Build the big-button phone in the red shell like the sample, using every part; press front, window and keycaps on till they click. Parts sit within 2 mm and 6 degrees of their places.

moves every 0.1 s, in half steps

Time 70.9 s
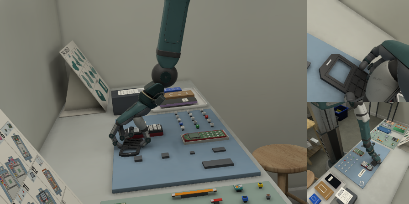C515 R474604523498599486401500510034t515513612i515580614m506544565e535470534

R504502504482524502500
R504504504480524504500
R504504504482522505500
R506504503482522505500
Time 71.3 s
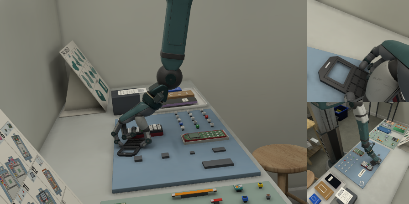C515 R475604523492596473404499528034t515513612i515580614m506544565e535471534

R506504503480522507500
R506504503480522507500
R506504503482520508500
R506504503483518509500
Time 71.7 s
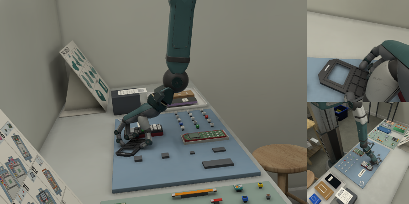C515 R475604523480590461410500544034t515513612i515580614m506544565e535473535

R506504503483518509500
R504504501483516509500
R504504501482516511500
R506504503481516512500
